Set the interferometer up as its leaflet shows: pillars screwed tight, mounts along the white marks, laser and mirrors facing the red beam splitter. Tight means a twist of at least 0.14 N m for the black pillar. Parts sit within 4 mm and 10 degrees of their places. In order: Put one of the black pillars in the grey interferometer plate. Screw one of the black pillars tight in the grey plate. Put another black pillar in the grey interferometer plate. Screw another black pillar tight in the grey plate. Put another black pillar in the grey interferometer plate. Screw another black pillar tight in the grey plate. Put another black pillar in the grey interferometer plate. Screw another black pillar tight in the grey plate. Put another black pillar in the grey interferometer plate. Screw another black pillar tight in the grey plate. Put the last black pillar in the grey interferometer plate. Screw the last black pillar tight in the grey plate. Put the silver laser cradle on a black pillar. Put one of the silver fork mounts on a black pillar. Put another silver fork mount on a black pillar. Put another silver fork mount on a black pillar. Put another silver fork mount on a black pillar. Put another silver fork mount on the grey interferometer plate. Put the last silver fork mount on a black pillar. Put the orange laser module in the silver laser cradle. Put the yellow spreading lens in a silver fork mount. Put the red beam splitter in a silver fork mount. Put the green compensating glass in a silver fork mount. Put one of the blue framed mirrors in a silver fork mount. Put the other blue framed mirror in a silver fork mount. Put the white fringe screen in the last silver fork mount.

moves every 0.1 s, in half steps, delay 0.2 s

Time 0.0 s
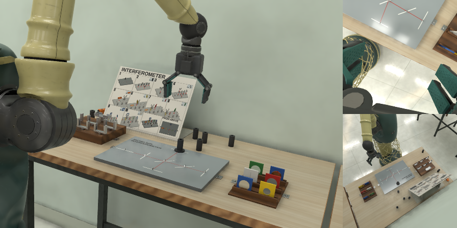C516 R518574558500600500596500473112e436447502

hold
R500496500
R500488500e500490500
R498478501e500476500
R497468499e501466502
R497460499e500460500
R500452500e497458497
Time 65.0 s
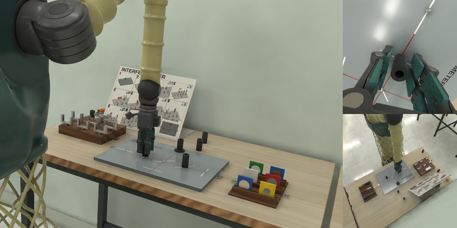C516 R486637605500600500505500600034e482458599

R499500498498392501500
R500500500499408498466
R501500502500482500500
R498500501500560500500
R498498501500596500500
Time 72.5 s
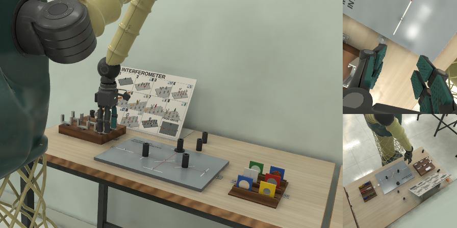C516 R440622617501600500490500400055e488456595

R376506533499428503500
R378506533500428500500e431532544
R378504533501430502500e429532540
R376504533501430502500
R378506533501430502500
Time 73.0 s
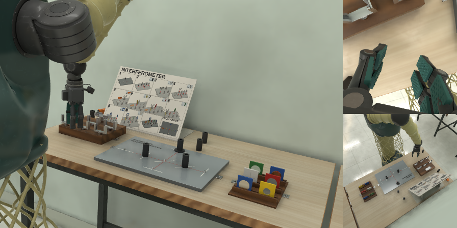C516 R406623627501600500555499417055e469465608

R382506531501432502500
R396504529501440502500
R411504523500450500500e448534521
R434504517500462500500
R457502511501474502500
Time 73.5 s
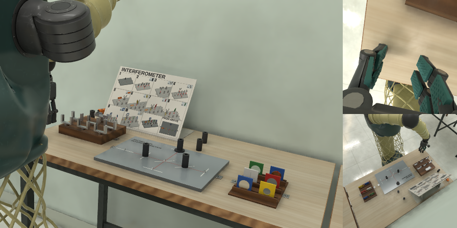C516 R376625635501600499593499463055e453477617

R481500507503488501500
hold
hold
hold
hold
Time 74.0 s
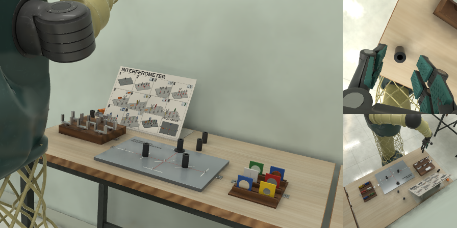C516 R370625637501600500597499474055e450480618

hold
R502500499
hold
hold
R500518500
R500538500
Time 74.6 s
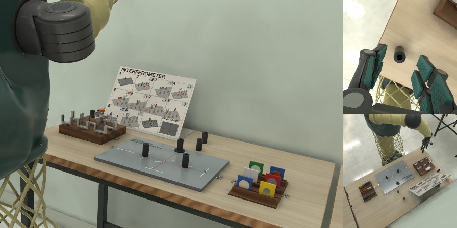C516 R370625637500600500596500474055e450480618

R500552500
R500554500
R499548498e482532510
R500536500500498500500e486522507
R500520500
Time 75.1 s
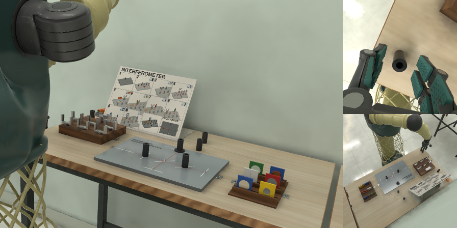C516 R370637637501600500596499474055e447489621

hold
hold
hold
hold
R500500500500500500460
R500500500500500500460
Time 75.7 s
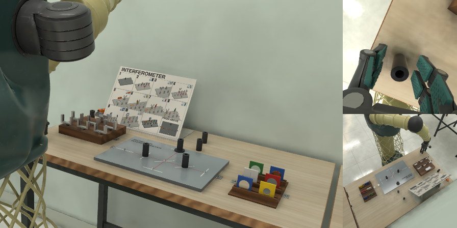C516 R370640637500600500597500474055e446491622

R500500500500500500460
R499500498500500500471
hold
hold
R500498500
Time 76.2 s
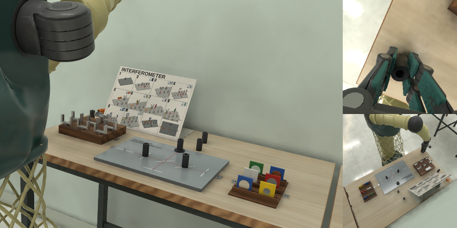C516 R370640637500600500597500474021e446490622

R500484500
R504466499
R521452495500494500500
R545450490500486500500
R575460484500478500500
R599476480498472501500e584466474
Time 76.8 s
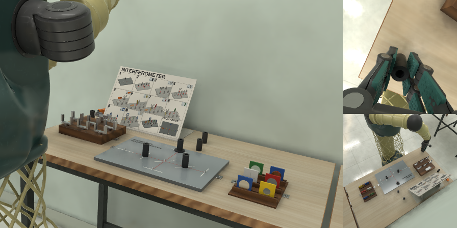C516 R373633636500600500598500478021e453483619

R611484478498468501500e591470470
R614488474498466501500e596476466
R618490473499464498500
R618492473499464498500
R617490476499464498500
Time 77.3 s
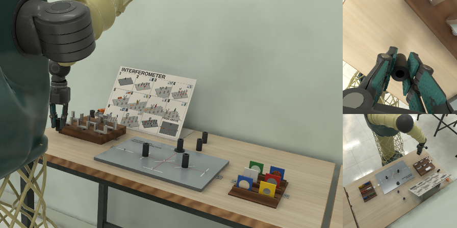C516 R402627630499600500600501507021e478475610

R618490475499464498500
R618490475497466499500
R617490476497466499500
R616490474499466498500
R612490475500466500500
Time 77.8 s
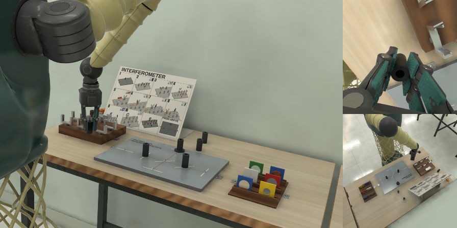C516 R432624623500600500593500537021e499470597

R598492478500470500500
R583494483499476498500
R560496489499482498500
R538494495499488498500
R518496496499494498500
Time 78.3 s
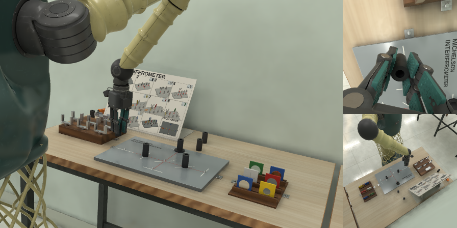C516 R460623616499600500578501563021e520467579

hold
hold
hold
hold
R500518500500492500500
